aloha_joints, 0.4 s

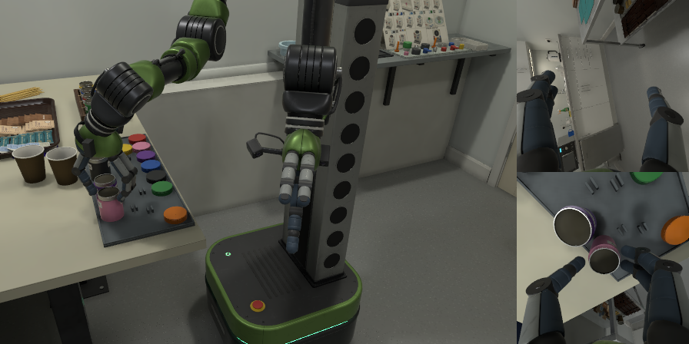R joints -49 39 54 -39 -88 -98, 538 203 819, -1 0 -100, -84 55 1, 50, tips 0 -34 145, 12 33 146, -12 33 146. L joints 58 -9 134 0 -102 0, 323 600 952, 48 75 -46, -25 -38 -89, 126, tips 0 75 145, 12 -74 147, -12 -74 147. Torso joints 588. Base. Camera 573 1020 1306, -36 -79 -50, -91 41 3
[1.006, -0.159, 2.336, 0.003, -1.775, -0.006, 1.00, 0.000, 0.075, 0.145, 0.012, -0.074, 0.147, -0.012, -0.074, 0.147, -0.857, 0.683, 0.943, -0.686, -1.531, -1.714, 0.40, 0.000, -0.034, 0.145, 0.012, 0.033, 0.146, -0.012, 0.033, 0.146, 0.588, 0.000, 0.000, 0.000]

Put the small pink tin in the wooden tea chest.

[1.006, -0.159, 2.336, 0.003, -1.775, -0.006, 1.00, 0.000, 0.075, 0.145, 0.012, -0.074, 0.147, -0.012, -0.074, 0.147, -0.856, 0.681, 0.946, -0.686, -1.532, -1.716, 0.26, 0.000, -0.023, 0.145, 0.012, 0.022, 0.146, -0.012, 0.022, 0.146, 0.588, 0.000, 0.000, 0.000]
